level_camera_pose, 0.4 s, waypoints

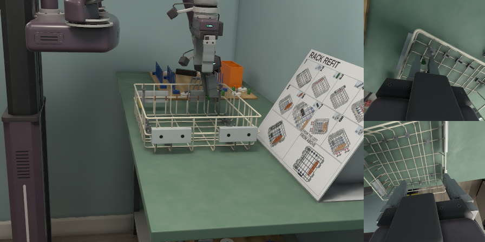R 67 234 1232, 0 100 0, 18 0 -98, 94. L 111 374 1482, 19 98 9, 43 0 -90, 22. Base. Camera 459, 1 31 95, 100 -4 0
R517558558500600500518500402094 L528594621519598509543500410022 B500500500

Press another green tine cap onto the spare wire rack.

L524580630515598509547500412022
